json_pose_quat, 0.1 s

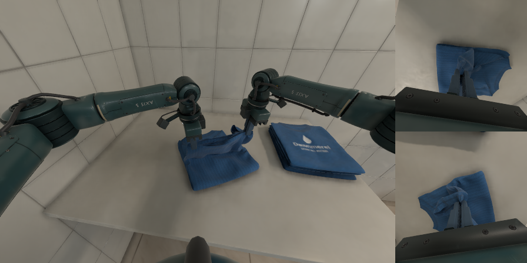R 581 -200 967, 9 3 -100, -97 -22 -10, 4. L 503 16 963, 10 -7 -99, 97 22 8, 7. Base. Head 0 36. Camera 118 0 1303, 81 0 -59, 0 -100 0
{"right": {"position": [0.581, -0.200, 0.967], "rotation": [0.040, -0.781, 0.622, -0.027], "gripper": 0.004}, "left": {"position": [0.503, 0.016, 0.963], "rotation": [0.061, 0.626, 0.778, 0.005], "gripper": 0.007}, "base": [0.000, 0.000, 0.000], "head": [0.002, 0.629]}

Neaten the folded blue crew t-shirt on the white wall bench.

{"right": {"position": [0.580, -0.200, 0.967], "rotation": [0.040, -0.781, 0.622, -0.028]}, "left": {"position": [0.502, 0.016, 0.964], "rotation": [0.061, 0.626, 0.777, 0.005], "gripper": 0.006}, "base": [-0.056, -0.002, -0.029], "head": [0.003, 0.629]}
